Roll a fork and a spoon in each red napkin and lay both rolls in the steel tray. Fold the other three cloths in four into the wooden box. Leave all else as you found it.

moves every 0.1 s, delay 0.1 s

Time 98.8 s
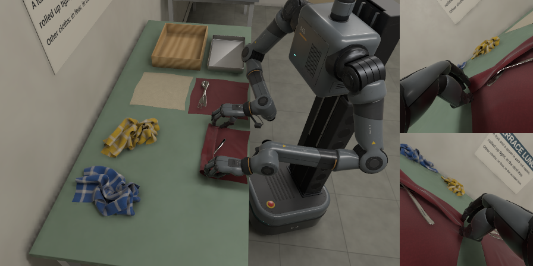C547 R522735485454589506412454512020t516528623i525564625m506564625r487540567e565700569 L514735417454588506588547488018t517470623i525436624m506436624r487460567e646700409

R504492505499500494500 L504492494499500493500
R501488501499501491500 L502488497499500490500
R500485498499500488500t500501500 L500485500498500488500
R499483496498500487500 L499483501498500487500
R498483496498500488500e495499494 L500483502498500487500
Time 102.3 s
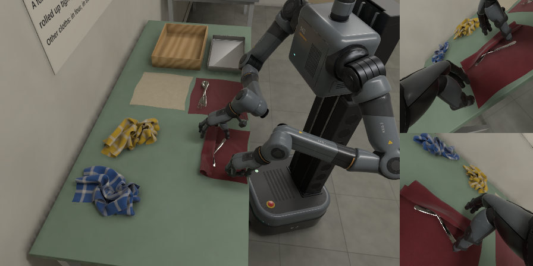C547 R516730461499600500401499514088t516494624i528599625m506599625r487540567e559698545 L539729414500600500598500483029t517476623i526430624m506430624r487460567e651687395

L503503501
hold
hold
hold
R500502500
R500505500
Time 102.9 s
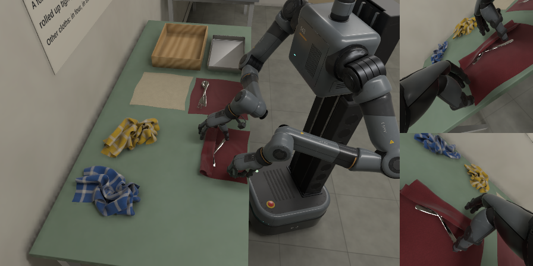C547 R515730461500600500401500514088t516494624i528599625m506599625r487540567e559698545 L540730414500600500598500483029t517476623i526430624m506430624r487460567e652687396

R500507500
R499509499
R499510499
R499509500
R499507500
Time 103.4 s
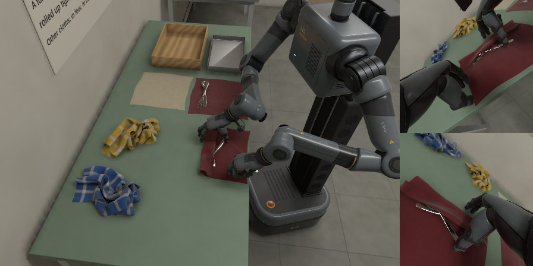C547 R515735460500600500401500514088t516494624i528599625m506599625r487540567e560699545 L540730414500600500598500483029t517476623i526430624m506430624r487460567e652687396

R500505500
hold
R500501500
hold
hold
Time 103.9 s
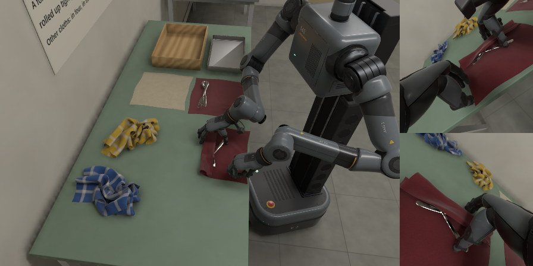C547 R515737460500600500401500514088t516494624i528599625m506599625r487540567e560699545 L540730414500600500598500483029t517476623i526430624m506430624r487460567e652687396

Rt501502500i500498500m500498500
R499499500t501508500i499493500m500492500
R498499500t500511500i499489500m500488500
R498500500t500510500i499490500m500488500
Rt500510500i499490500m500488500
R499500500t500510500i499490500m500488500
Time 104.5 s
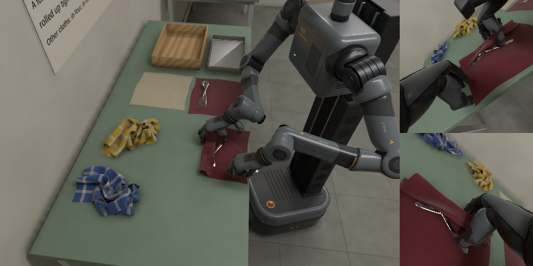C547 R514737460500600500401500514060t517508624i527585625m506584625r487540567e560699544 L540730414500600500598500483029t517476623i526430624m506430624r487460567e652687396

R498500500t500510500i499490500m500489500
R498500501t500509500i500495500m500494500
Rt500498500m500499500
R499500500t500502499i500496499m500497499r500500499
R498500500t500506499i500494499m500494499r500500498
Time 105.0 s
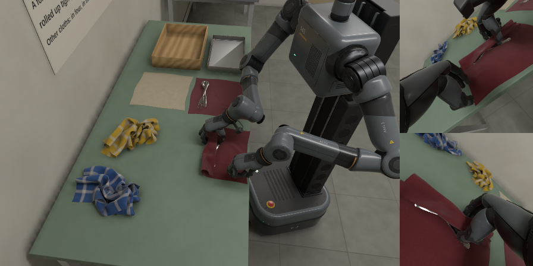C547 R514737460500600500401500514043t517515624i526576625m506575625r487540566e560698544 L540730414500600500598500483029t517476623i526430624m506430624r487460567e652687396

R498500500t500508499i500494499m500494499r500500497
Rr500500497
R499500501t501505500i500496500m500496500r500500497
R498500501t501506499i500496500m500495499r500500497
Rr500500497
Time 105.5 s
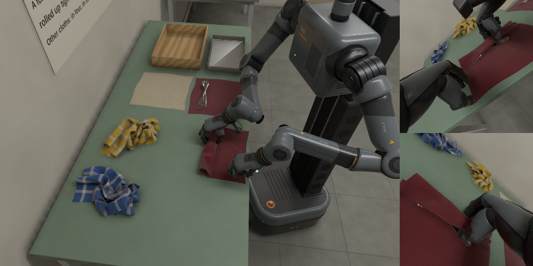C547 R513736460500600500401500514027t517524623i525568624m506567624r487541562e559698545 L540730414500600500598500483029t517476623i526430624m506430624r487460567e652687396

R498501500t500502500i500498500m500497500
Rr500501499
R499500500t500499500r500501500
R498501500r500500502
hold
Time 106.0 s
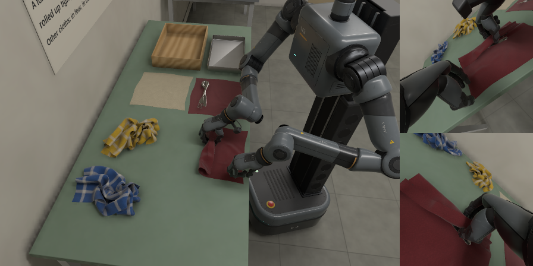C547 R512736460500600500401500514024t517524623i525566624m506565624r487541560e559698544 L540730414500600500598500483029t517476623i526430624m506430624r487460567e652687396

Rr500500503
Rr500500502
Rr500500502
R500500501t500500501
Rr500500501
Rr500500501
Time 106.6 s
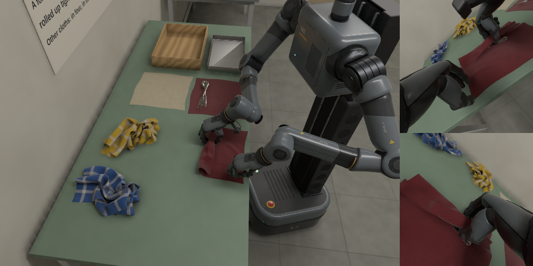C547 R512736460500600500401500514025t517523623i525566624m506565624r487541564e559698544 L540730414500600500598500483029t517476623i526430624m506430624r487460567e652687396

hold
R500500500t500498500i500502501m500502501
R499499500t500495500i501508501m500508501r500499501
R499496500t500491500i501512500m500513500r500499502
R499494500t500492500i501511500m500512500
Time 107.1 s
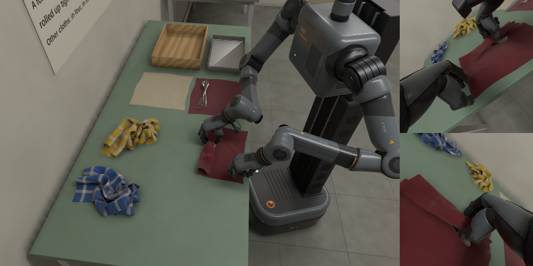C547 R511736461500600500401500514034t517520624i526571625m506570625r487540565e559698544 L540730414500600500598500483029t517476623i526430624m506430624r487460567e652687396

R499494500
R500496500
R500497500
hold
hold
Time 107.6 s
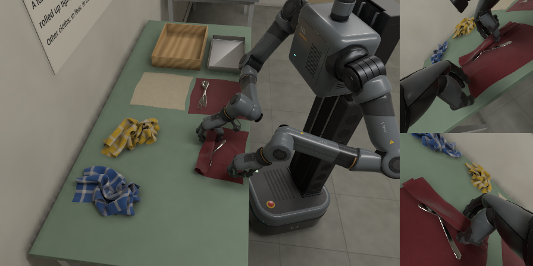C547 R511734461500600500401500514049t517514624i527580625m506580625r487540567e558698544 L540730414500600500598500483029t517476623i526430624m506430624r487460567e652687396

R501496500
R502490501 L499500501
R503485502e496497502 L498500501
R505482503 L497500501
R511485505
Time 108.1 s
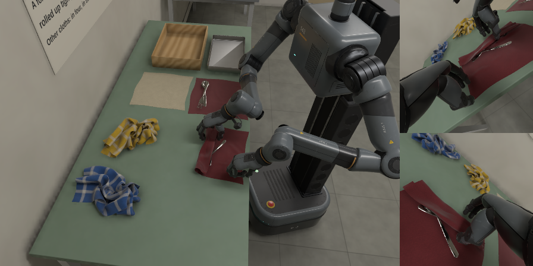C547 R512729461499600500401499514050t517513624i527580625m506580625r487540567e557697545 L539730414500600500598500483029t517476623i526430624m506430624r487460567e651688396

R518490508 L499500501
R525494511
R529497512
R530499513500501500500e510507512
R530499514
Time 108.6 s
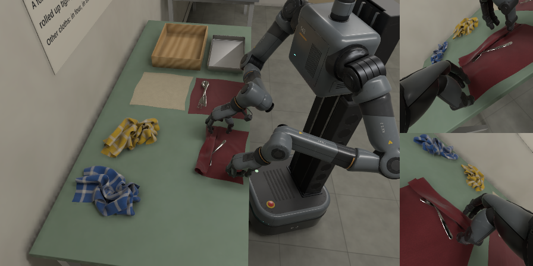C547 R523725465499600500401499514050t517513624i527580625m506580625r487540567e561700549 L539730414500600500598500483029t517476623i526430624m506430624r487460567e650688396

R529499513
R528500512 L500500500
R526504510501501499500 L499500501
R523507508 L497501502
R520510505500501500500 L496501502
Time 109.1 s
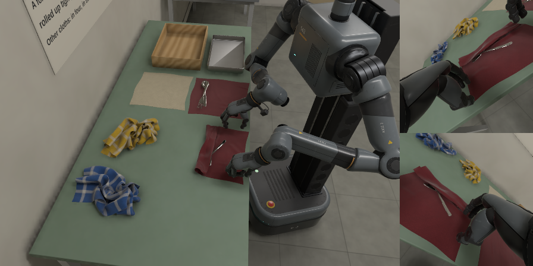C547 R539725473500600500401500516050t517513624i527580625m506580625r487540567e569704555 L538730415500600500598500483029t517476623i526430624m506430624r487460567e650688396

R518512504500501500500 L496501502
R514510503e505502504 L497500502
R510507502500501500500e502501502
R505504501 L499500501
hold
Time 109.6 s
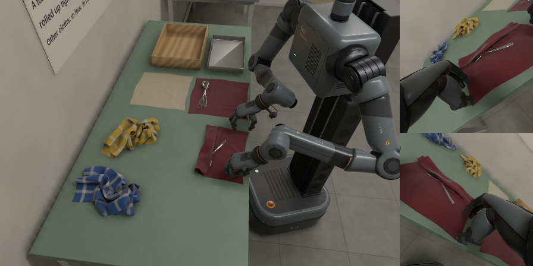C547 R547730474499600500401499517050t517513624i527580625m506580625r487540567e572706557 L537731415500600500598500483029t517476623i526430624m506430624r487460567e648689396

hold
hold
R500502500t500506500i500495500m500494500 L500502500
R500504501 L499504500
R500506501500499500500t500505500i499495500m500494500 L499506500
R500508501t500504500i499494500m500495500 L499508499
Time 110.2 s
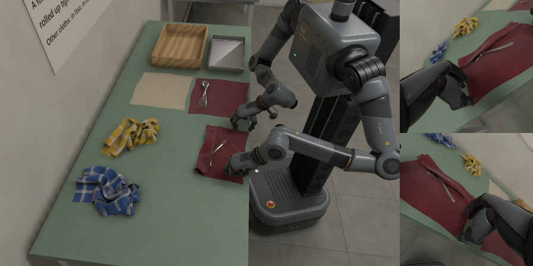C547 R547731475499600500401499517040t517518624i526575625m506574625r487540567e572706558 L537732416500600500598500483029t517476623i526430624m506430624r487460567e648690396

R500509502500499500500t500504500 L498509499
R500509502500499500500t500504500 L498509499
R500509502500498500500i500498499m500498499 L498509499
R500509502t500506499i500496499m500496499r500501498 L498508499
R500507502t500501500i500501500m500501500r500501500 L498506500
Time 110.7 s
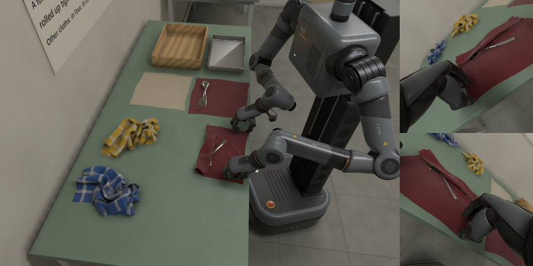C547 R547736476500600500401500514029t517523624i526569624m506569624r487540566e573706561 L536737415500600500598500483029t517476623i526430624m506430624r487460567e647691397

R500504501m500501500r500500501 L499505500
R500502500i500502500
Rt500498500m500501500
R500502500t500497500
hold
Rt500500501i500499501m500498501 Lt500498500i500501500m500502500
R499502500t500502501i500496501m500496501 L499502500t500495500i500504500m500504500
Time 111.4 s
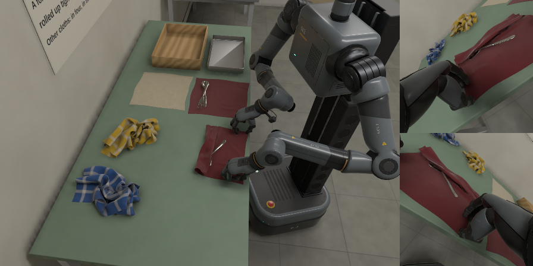C547 R547738476499600499401500514028t517525623i526570624m506569624r487540567e573706561 L535738415500600500598500483029t517476623i526431624m506431624r487460567e647691397

R498502500t500503500m500496500 L498502500m500504500
R497502501t500505500i499493500m500495500 L497502500i500504500m500504500
R497502501i499493500m500495500 L497502500t500496500i500504500m500504500
R497502501t500504500i499493499m500495500 L498502500i500504500m500504500
Rt500504500i499493499m500495500 L498502500t500496500i500504500m500504500
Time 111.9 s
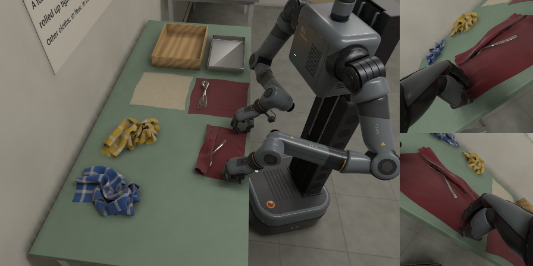C547 R546737476499600499401499514014t517530624i525561625m506561625r487540567e573705562 L534738415500600500598500483018t517471623i525437624m506437624r487460567e646691397

R497502500t500504500i499494500m500495500 L497502501t500496500i500504500m500504500
Rt499505500i500495500m500495500 L497503501t500496500i500504500m500504500
R497502501t500505500i499494500m500495500 L497503500t500496500i500504500m500505500
R497502501t500505500i499494500m500495500 L498503500t500495500i500504500m500505500
R496502501t500506500i499494499m500495500 L497503501t500495500i500504500m500505500
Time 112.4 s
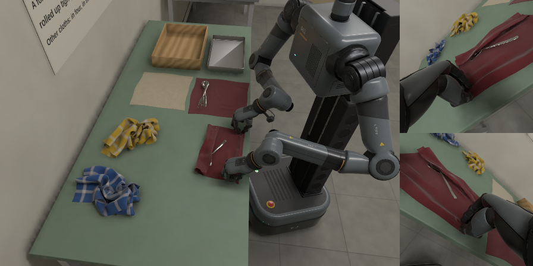C547 R545737476499600499401500514002t517535624i524553625m506554625r487540567e573705562 L533738415500600500598500483008t517468624i524442624m506443624r487460567e645692397

Rt500506500m500495500 Lt500495500i500504500m500505500
R497503501t500506500m500495500 L498503500t500494500i500505500m500505500
R497503501t500508499 L498503500t500494500i500505500m500505500
R497503501i500497499m500498499 L498503500t500493500i500505500m500504500
Rt501513496i500494498m500495497r500500498 Lt500492499i500505499
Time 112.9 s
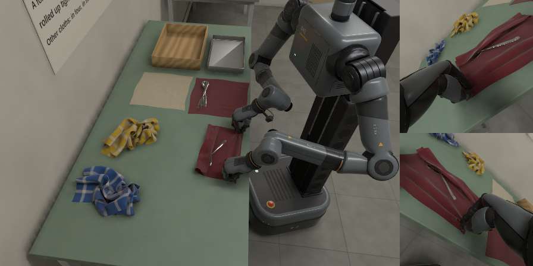C547 R544737476499600499401500514000t516538625i524549625m506549625r487540567e572705562 L532738416500600500598500483000t516463625i524448625m506450625r487460567e644692397

Rt502519493i499491496m500492495r500500497 Lt501492498i500504499m500503499
Rt502520492i499491496m500491495r500500497 Lt501485495i499507497m500507496r500500498
Rm500492496r500500497 Lt502479493i499510496m500509495r500500497
Rr500500497 Lt502478492i499511496m500509495r500500497
Rt503521491i499488495m500492495r500500497 Lt503475491i499513495m500510495r500500497
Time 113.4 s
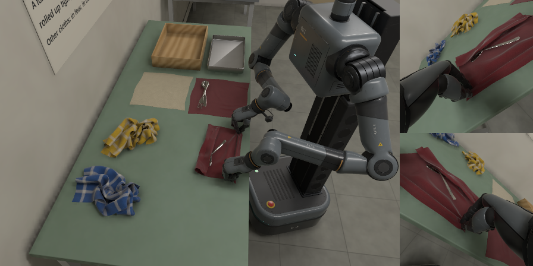C547 R544737476499600499401499514000t516542624i524550625m506547624r487540562e572705562 L532738416500600500598500483000t517462625i524448625m506452625r487460564e643692397

R498501501t504526488i499485493m500489493r500500497 L499502500t504470487i499516493m500512493r500500497
R497498501t504527488r500500497 L498499500t504469486i499517493m500512492r500500497
R496495501i499484493 L497496500t504469486r500500497
R496493501r500501498 L496493501
R497491501e494497500 L496491501r500499498
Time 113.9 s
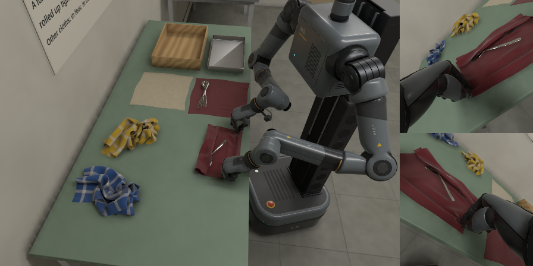C547 R542736477500600499401500514000t516544623i524551625m506546623r487541558e572705562 L531736416500600500598500483000t516462625i524449625m506454624r487460559e642692396

R497491501r500501499 L496491501m500511493r500499498
R496491501m500490494r500501499 L496491501
R496491501r500501499 L496491501r500499499
R496491501r500501499 L496491501
R496492500t501499500i500500499m500506501r500499503 L496491501r500499499
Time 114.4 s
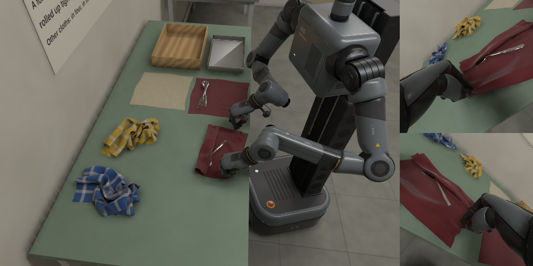C547 R540731477499600500401500514000t516544623i524551625m506545623r486542557e570704562 L528731416500600500598500483000t516462625i524449625m506454624r487458557e639692395

R497493500r500498506 L497493501r500499499
R498495500r500498507 L498495500
Rt500507497i500496498m500499499r500500503 L499497500
Rt500506498i500496499m500498499r500500497
Rt500503499i500498500m500499500r500500497
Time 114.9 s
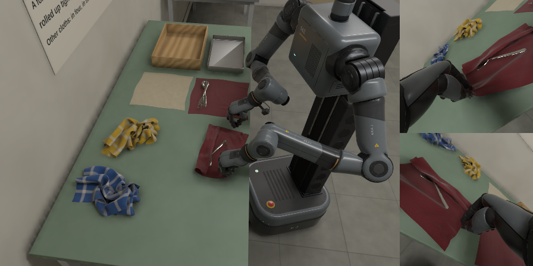C547 R539729477500600500401500514000t516543623i524553625m506550624r487541562e569704561 L527729416500600500598500483000t516462625i524449625m506454624r486457556e638691395

Rr500501498
Ri500498499r500501501
Rt501502499m500500499r500500502
Rm500500499r500500503
Rm500501500
R501501500t500496500i500504500m500506501r500500502
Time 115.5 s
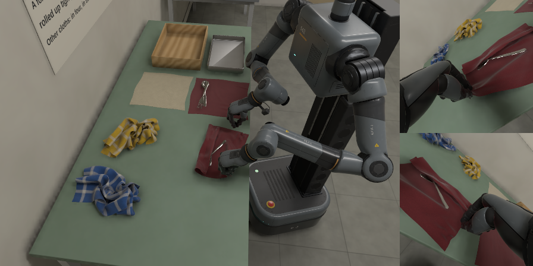C547 R539729477499600500401500514000t517542623i524553625m506550624r487541563e569704561 L527729416500600500598500483000t516462625i524449625m506454624r486457556e638691395

R503502499t500484501i501510501m500517502r500499503
R504503498t500477500i502519501m500521501r500499503
R505504498t500481500i502519500m500518500
R506505498r500500501
R506505498m500504500
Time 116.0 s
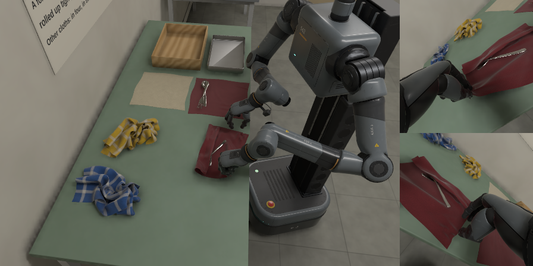C547 R541730476499600500401499514036t516520624i526572625m506573625r487540566e570704561 L527729416500600500598500483000t516462625i524449625m506454624r486457556e638691395

R506505498t500499500i500501500
R506505497
R505506497
R504506498
R503507499
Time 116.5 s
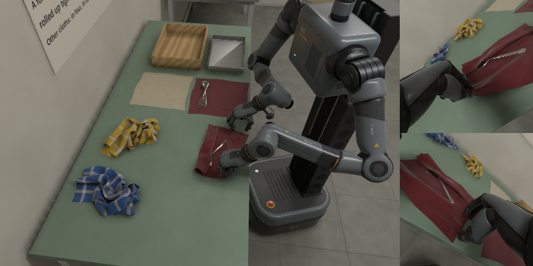C547 R544733475499600500401499514041t516518624i526575625m506575625r487540566e572705560 L527729416500600500598500483000t516462625i524449625m506454624r486457556e638691395

R502508500
R501508500
R501507500
R501506500
R501505500
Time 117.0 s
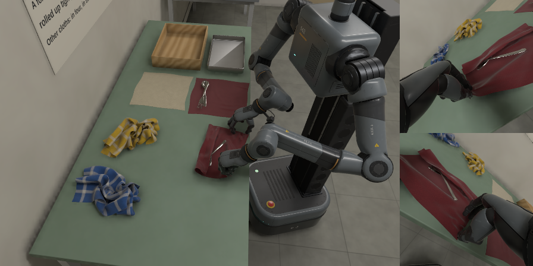C547 R545737475499600500401500514041t516518624i526575625m506575625r487540566e572705560 L527729416500600500598500483000t516462625i524449625m506454624r486457556e638691395

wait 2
Rm500499500
Rt501500500
hold
R500499499500501500500
R499496498500503500500i500500499e497499495
R498496496500504500500
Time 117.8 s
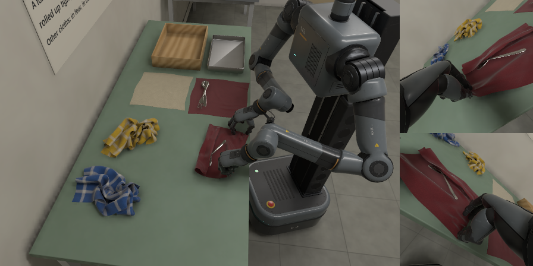C547 R545737475499600499401500515040t517518623i526575625m506575625r487540566e573706560 L527729416500600500598500483000t516462625i524449625m506454624r486457556e638691395

R498497495501504500500
R498498495500503500500
R497500495500503500500
R498504497
R499506499500501500500
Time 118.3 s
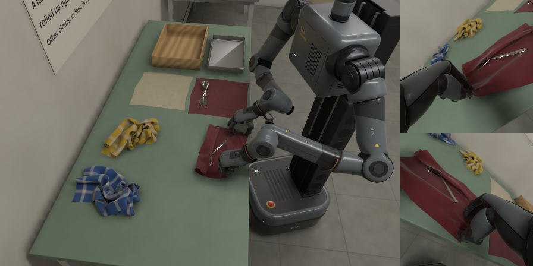C547 R544736472500600500402500522040t517518623i526575624m506575625r487540566e572706555 L527729416500600500598500483000t516462625i524449625m506454624r486457556e638691395

R500505500
Rm500501500
hold
hold
R499502500t500505500i500496500m500495500
R498502501
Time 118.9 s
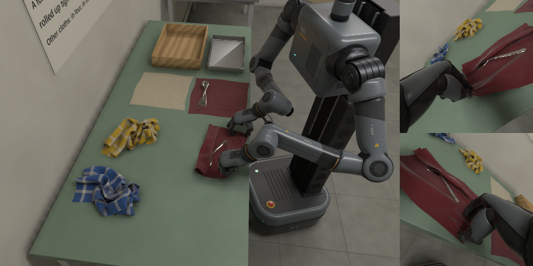C547 R544738472500600500403500522040t517518623i526575624m506575624r487540566e573706555 L527729416500600500598500483000t516462625i524449625m506454624r486457556e638691395

R497502501m500495500
R497502501t500504500i500497500m500495500
R497502501t500504500i500497500m500495500
R497502501t500504500i500497500m500495500
R497502501t500504500i500497500m500495500
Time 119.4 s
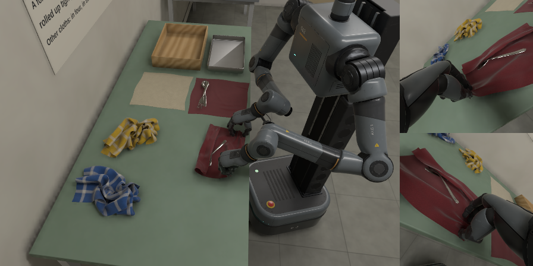C547 R543738472500600500403500522028t517523624i526569624m506566625r487540566e572706555 L527729416500600500598500483000t516462625i524449625m506454624r486457556e638691395

R497502501t500505500i500497501m500495500
R497502501t500505500i500497501m500495500
R497502501t500505500i500496500m500495500
R497502502t500505500i499494500m500495500
Rt500505500i499494500m500495500
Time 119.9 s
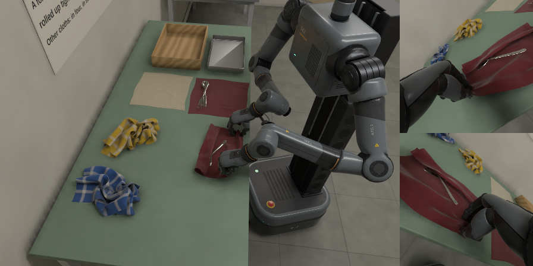C547 R541738472500600500403500522014t516529624i525563625m506558625r487540566e572705556 L527729416500600500598500483000t516462625i524449625m506454624r486457556e638691395

R498502501t500505500i499494500m500495500
R497502501t500505500i499494500m500494500
R497502501t501506500i499494500m500494500
R497502501t501506500i499494500m500494500
R497502501t500506500i499493499
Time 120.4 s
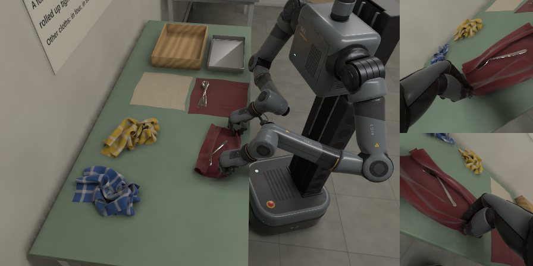C547 R540737473500600500403500522000t517536624i524554625m506550625r487540566e571705556 L527729416500600500598500483000t516462625i524449625m506454624r486457556e638691395

R497502501t500506500
Rt501506498m500497498
R499503501t501513496i499493498m500494497r500500498
Rt502519493i499490496m500491495r500500497
Rt502521493i499490496m500491495r500500497
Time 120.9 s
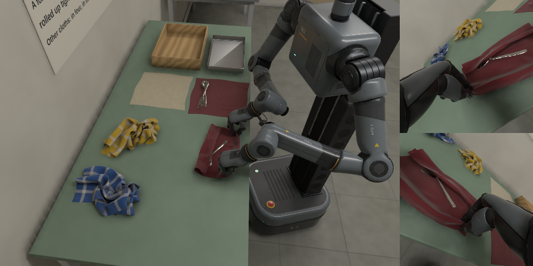C547 R539737473500600500402500522000t516537625i524550625m506548625r487540565e571705556 L527729416500600500598500483000t516462625i524449625m506454624r486457556e638691395

Rt503524491i499488495m500490494r500500497
R499501502t504529488i499485494m500487492r500500497
R498498503t504530487r500500497 L499500500
R497495503500499500500m500486492r500500497
R496491503 L499499501
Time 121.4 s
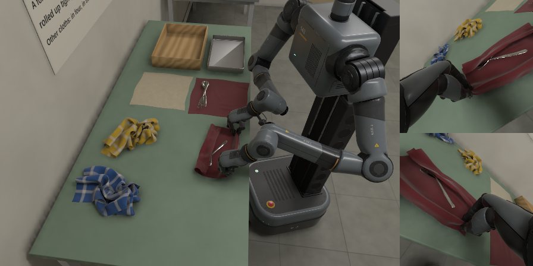C547 R538736474500600500402500522000t516537624i524550625m506548625r487540560e571705557 L527729416500600500598500483000t516462625i524449625m506454624r486457556e638691395

R496490503500499500500r500501498 L499499501
R496490503500499500500r500501498 L499499501
R496490503500499500500 L499499500
R496491503500499500500r500501499 L499499500
R495491503500499500500e493497503 L498499500
